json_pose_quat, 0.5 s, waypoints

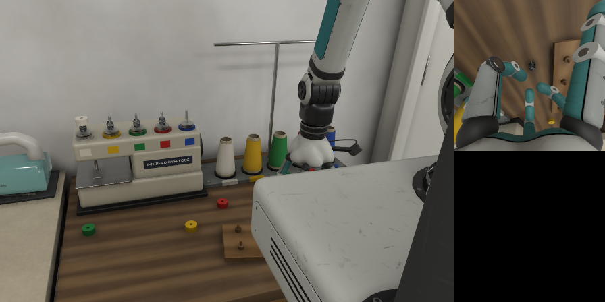R 503 -55 59, 0 0 -100, -27 96 0, 26, tips 0 -20 133, 111 -36 131, 12 17 132, -12 17 132, -113 -36 129. Base. Camera -156 340 524, 86 -26 -44, -28 -96 2
{"arm": {"position": [0.503, -0.055, 0.059], "rotation": [0.001, -0.138, 0.990, -0.002], "gripper": 0.026, "thumb": [0.000, -0.020, 0.133], "index": [0.111, -0.036, 0.131], "middle": [0.012, 0.017, 0.132], "ring": [-0.012, 0.017, 0.132], "little": [-0.113, -0.036, 0.129]}, "base": [0.000, 0.000, 0.000]}

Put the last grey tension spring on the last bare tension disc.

{"arm": {"position": [0.497, -0.056, 0.057], "rotation": [0.000, -0.130, 0.992, -0.001], "gripper": 0.020, "thumb": [0.000, -0.018, 0.131], "middle": [0.012, 0.015, 0.132], "ring": [-0.011, 0.015, 0.132], "little": [-0.110, -0.036, 0.131]}}
